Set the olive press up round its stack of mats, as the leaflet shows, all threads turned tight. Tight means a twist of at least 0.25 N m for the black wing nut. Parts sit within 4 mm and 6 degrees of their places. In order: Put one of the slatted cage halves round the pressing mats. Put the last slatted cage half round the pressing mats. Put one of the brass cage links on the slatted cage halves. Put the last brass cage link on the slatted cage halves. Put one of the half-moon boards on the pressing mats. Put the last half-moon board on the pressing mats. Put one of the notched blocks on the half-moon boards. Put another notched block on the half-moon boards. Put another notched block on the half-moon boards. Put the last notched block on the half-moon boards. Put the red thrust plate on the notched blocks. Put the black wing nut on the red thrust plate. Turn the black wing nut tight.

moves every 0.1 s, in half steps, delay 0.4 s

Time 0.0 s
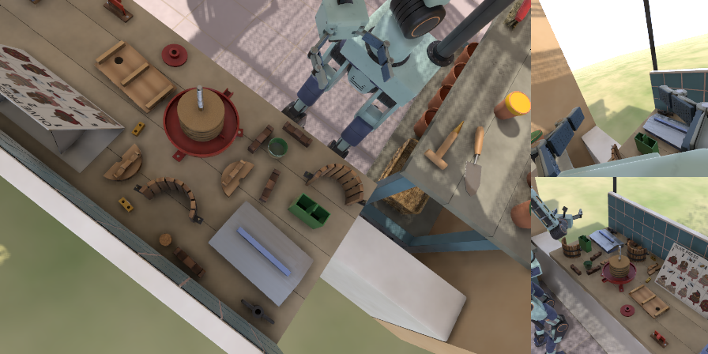C573 R575644339519507402402501481138e616570405

hold
R487500495
R464500487
R433500476
R407498467
R389498463
R383498462
R379496463
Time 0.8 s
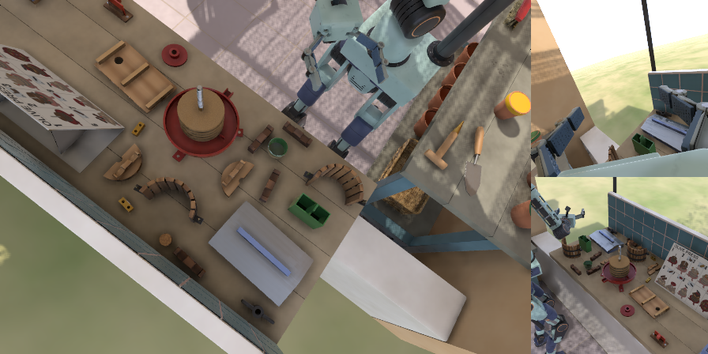C573 R567643336519507402402501481138e610571402

R377496463
R378498465500506500500
R380498468502514500500
R401500476510528502500
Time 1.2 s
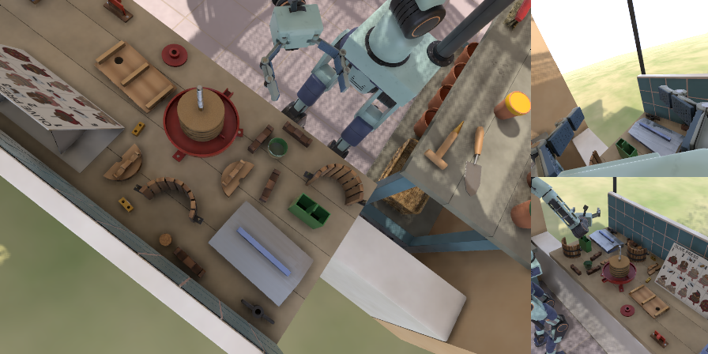C573 R543643328521508402402501479138e592578395

R429500486518546502500
R450500494524560501500
R458504498527564497500
R459508500526562495500
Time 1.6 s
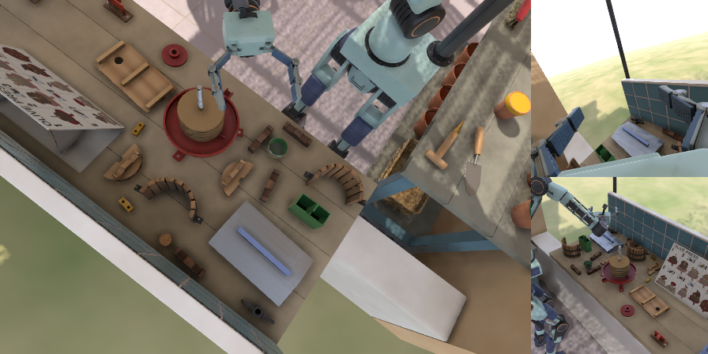C573 R518643321512511401401501488138e581584390

R460510504526560491500
R465512509525560489500
R469516512523560486500
R476522516522560484500
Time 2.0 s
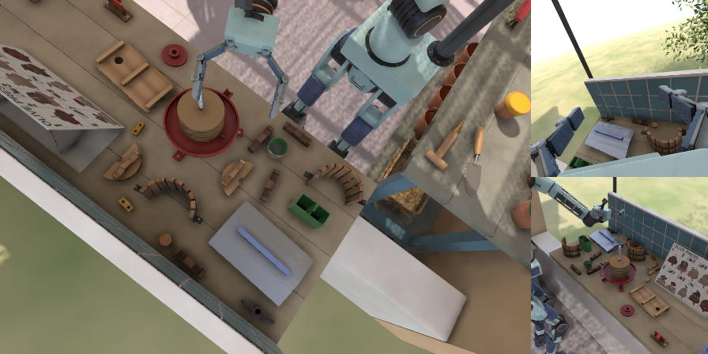C573 R509644320476527407403501525138e595577392

R482526521520560482500
R492520519515546485500
R495510513508526491500
R498506508503514496500
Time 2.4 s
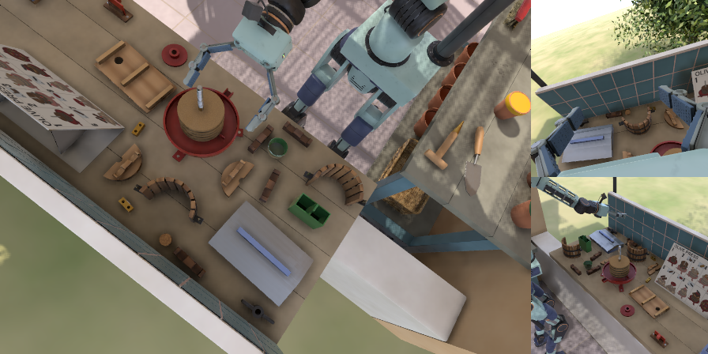C573 R501647322443545431423501564138e611572395

R499504504500510498500
R500506502501508496500e506502483
R498510502503506496500e510502471
R502508500503508496500e517504465
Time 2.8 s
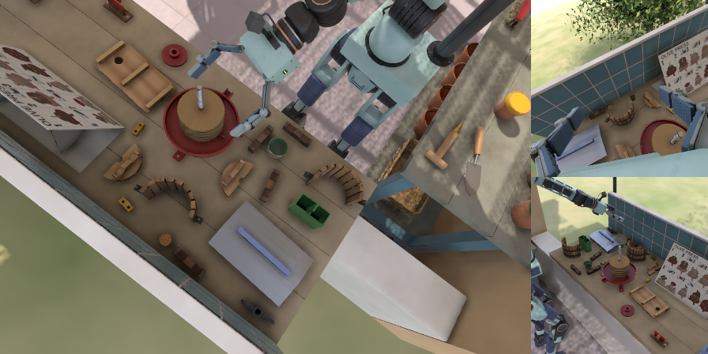C573 R499651325431555454445501584138e615571395

R502500502502508498500
R499500504500508498500
R499506506501510496500
R499504504503508496500
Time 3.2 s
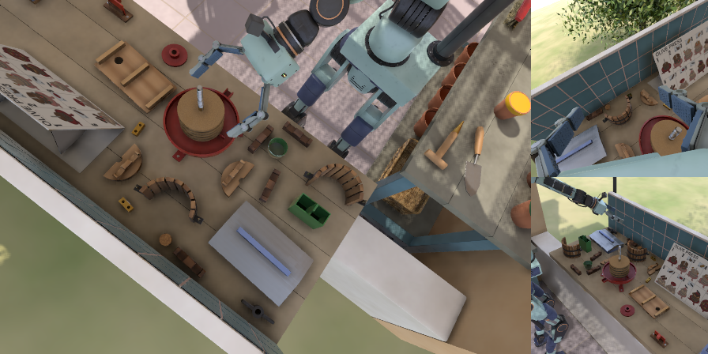C573 R499652325429557459450501587138e617571391

R500500502502508498500
R499504506502508498500e514506470
R499506504502508498500
R499504504502510498500
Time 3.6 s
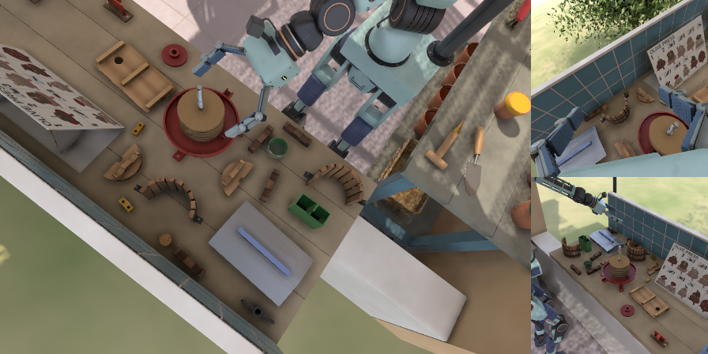C573 R499653326428559463455501589138e621572384

R502510509504520493500
R505520515505536487500
R507522518505544485500
R506520520505538487500e544598364
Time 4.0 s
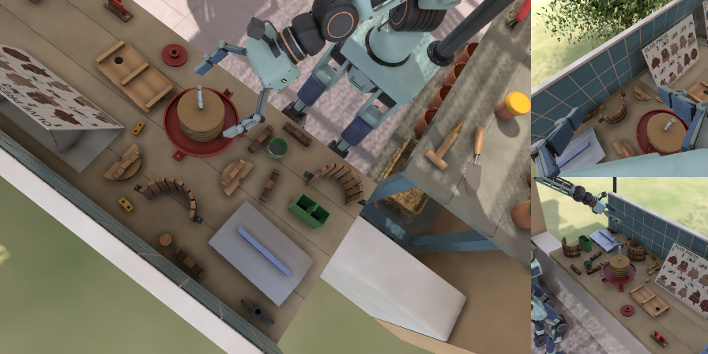C573 R499653327427561469461500592138e625574377

R504518521502532488500e527612375
R504518519500528490500e513634376
R507520516502524490500e499638394
R507522516502518492500e488626420
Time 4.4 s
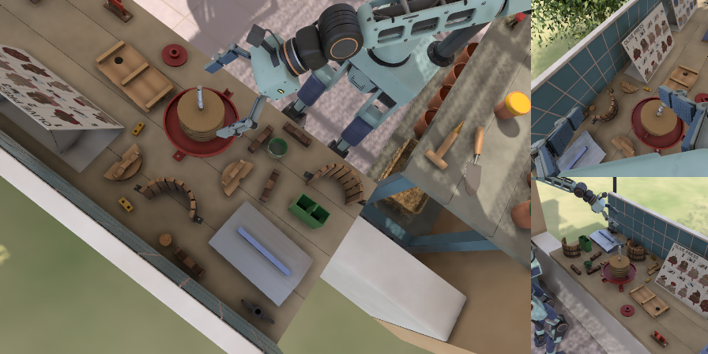C573 R500657331428568489485500599138e634585355

R504518513501510494500e487582454
R501508506e491532482
Re499506496
hold
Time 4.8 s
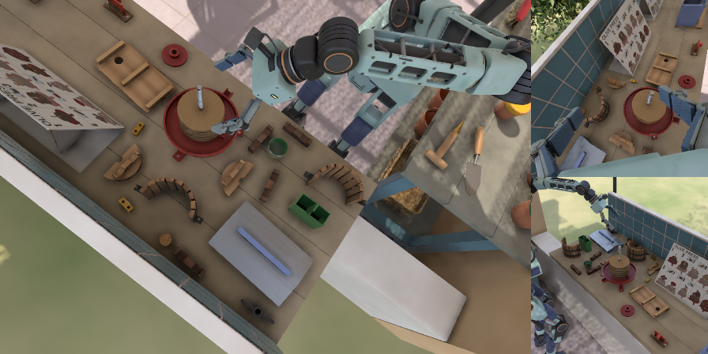C573 R501661335432574504506500600138e636618326

R500502500500500500460
R488510508500500500460
R471522514500498502460
R456548503499492504460
R451576478501484504460
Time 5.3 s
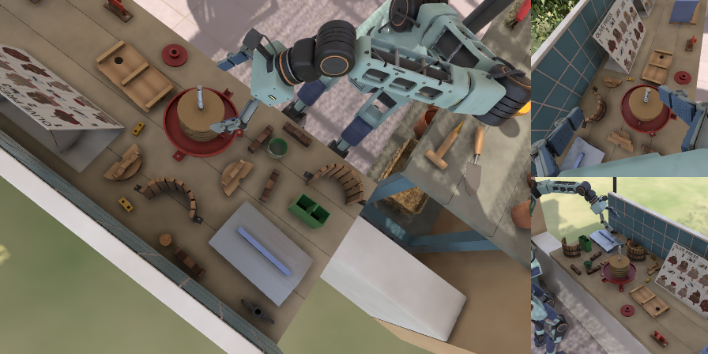C573 R502661336433574505508500600138e635622324

R452598456500478508460e462514494
R455608438498472510460e465522491
R465608430498472510463e467530489
R471608423498476510500e471548484
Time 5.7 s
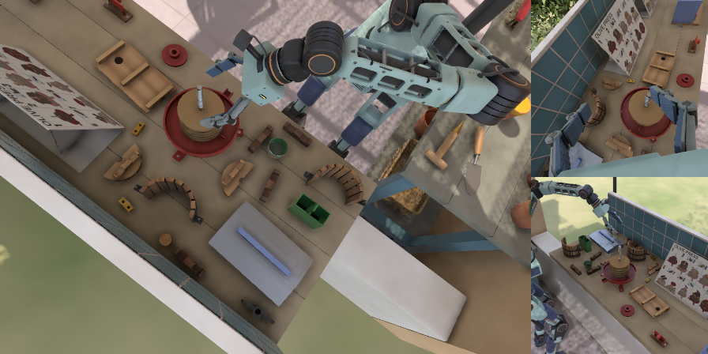C573 R495669337432573502503500600101e629622324

R473606423499484506500e469564481
R473598429499492504500e469566483
R476580448e472558488
R477560473e471542494
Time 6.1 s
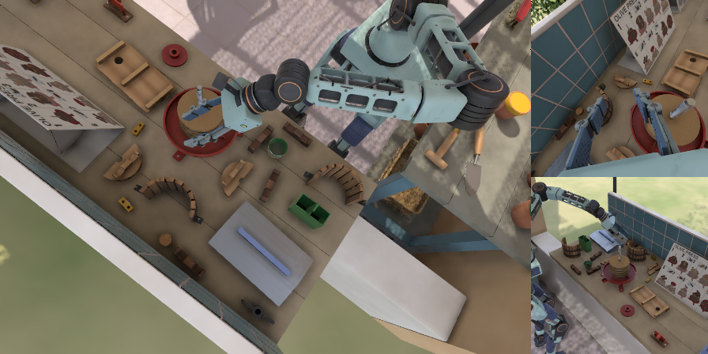C573 R486692323429569489484500599043e621629321

R484532489e478526498
R493512496
hold
hold
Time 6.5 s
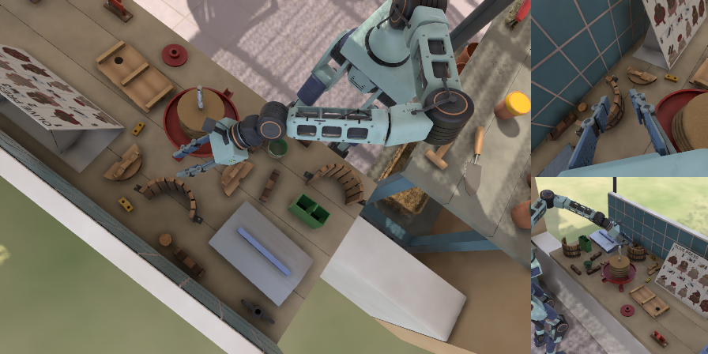C573 R479711311427567485479500598042e615641319

R485514493
R468530487
R454544485500498498500
R452546484e447540508
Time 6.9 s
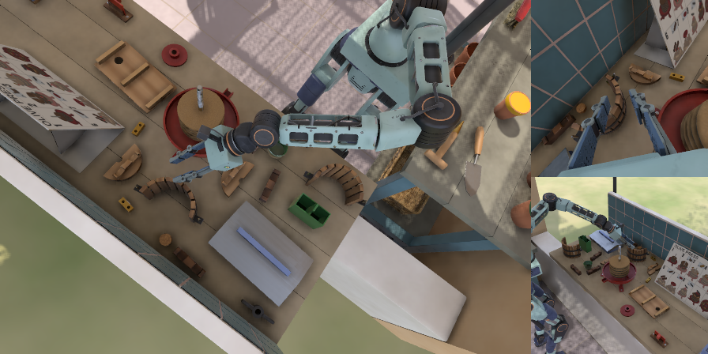C573 R478714310427567484479500598042e614643318

R460540488e462542507
R469530492e472530507
R482516496e485512505
hold
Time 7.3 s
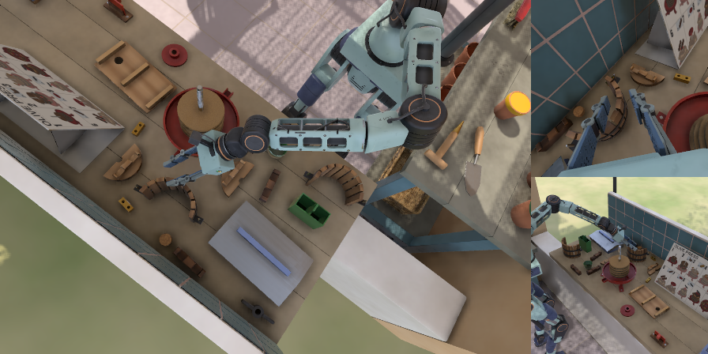C573 R472719308428567484479500598042e607647319

hold
hold
R500498500500500500460
R500500500500500500460
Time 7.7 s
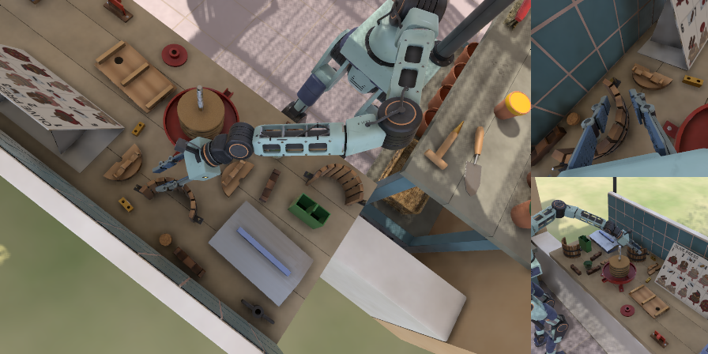C573 R465726306428568484478500598042e600653321

R500500500500500500460
R500500500500500500465
hold
hold
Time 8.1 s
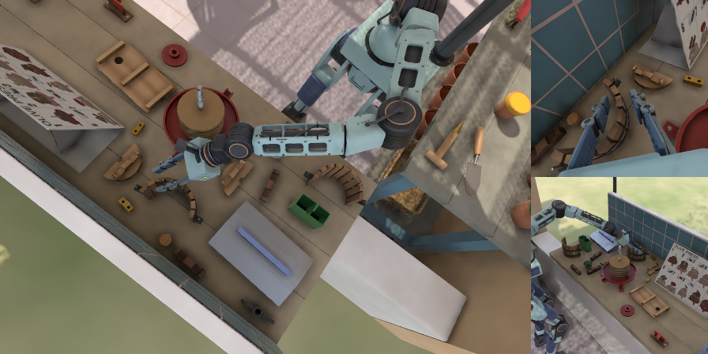C573 R465726306428567484478500598040e600653321

hold
hold
R500496500
R500476500
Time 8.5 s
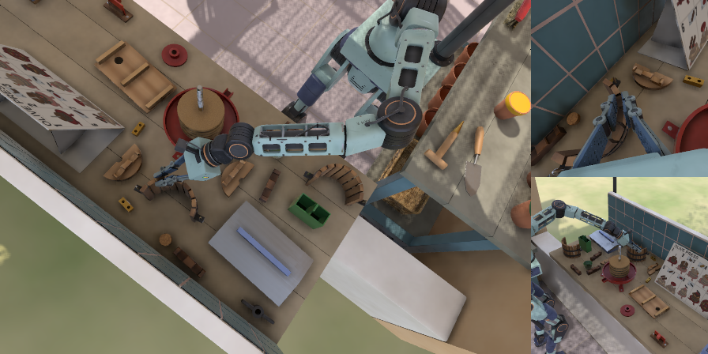C573 R465726306428567484478500598012e600653321

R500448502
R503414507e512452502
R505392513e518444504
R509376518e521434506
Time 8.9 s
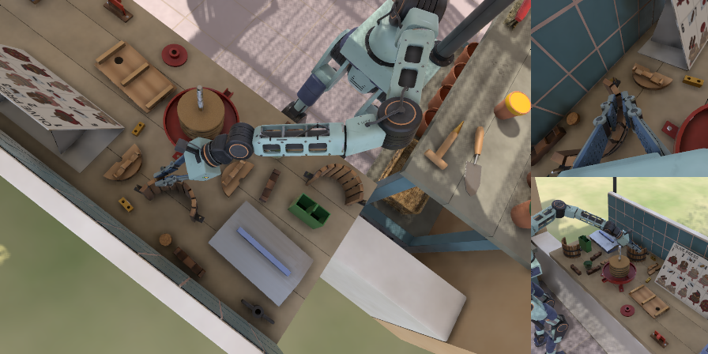C573 R465724306428567484478500598012e600652321

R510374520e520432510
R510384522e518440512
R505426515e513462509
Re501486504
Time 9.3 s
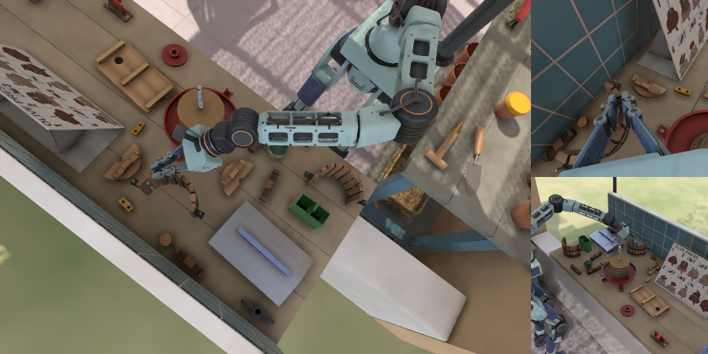C573 R466702309428567483478500598000e603639322

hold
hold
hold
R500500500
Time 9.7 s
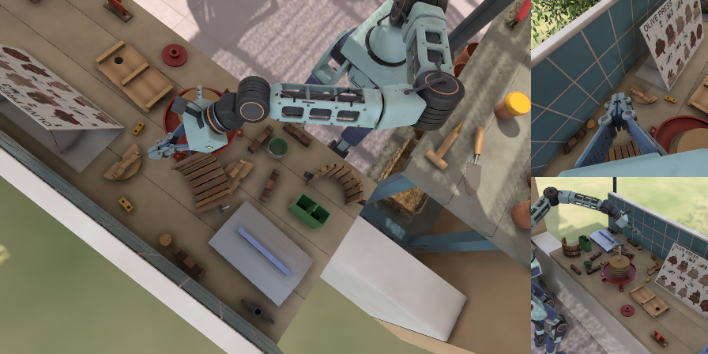C573 R468686312428568484478500598000e606631323

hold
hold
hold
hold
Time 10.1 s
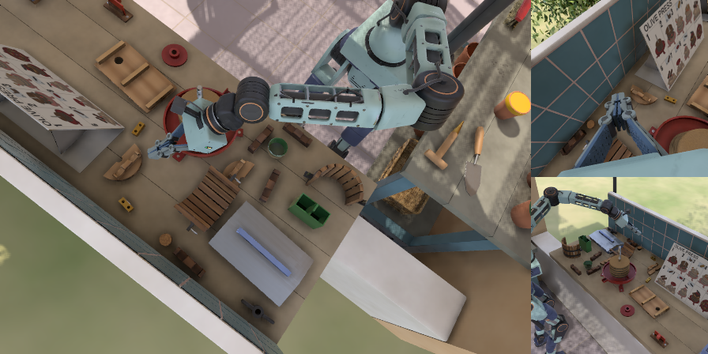C573 R467686312428568484478500598000e605631323

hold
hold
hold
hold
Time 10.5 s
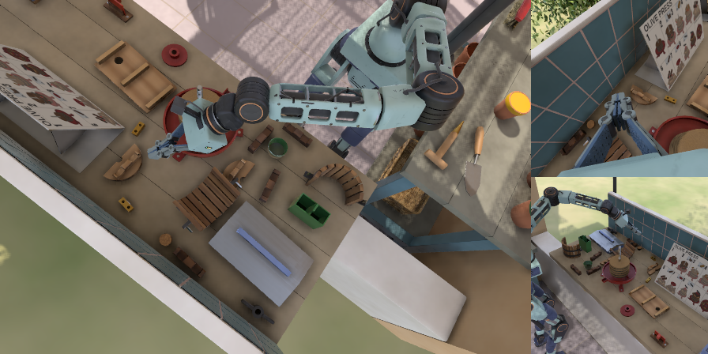C573 R467686312428568484478500598000e606631323

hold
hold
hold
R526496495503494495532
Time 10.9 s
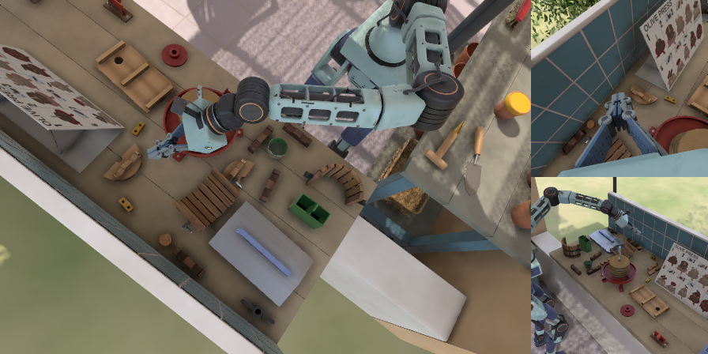C573 R467686312428568484478500598000e606631323

R551492490506486489500
R575486484512474480500
R587488483518464471500e515452517
R589492483525456466500e503462517
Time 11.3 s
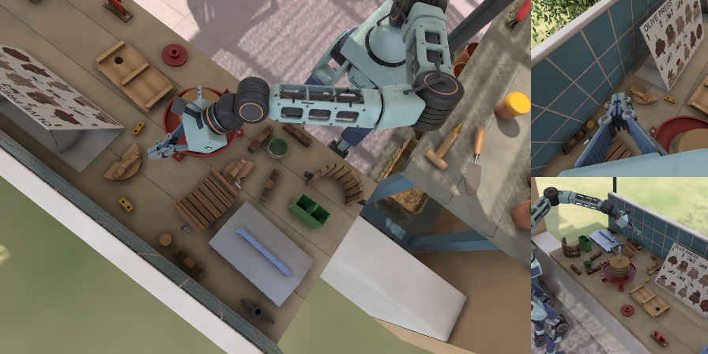C573 R469687312429569483477500597001e607630324

R587498483531454468500
R582502486535454468500
R580504486539452471500
R572514486539454477500
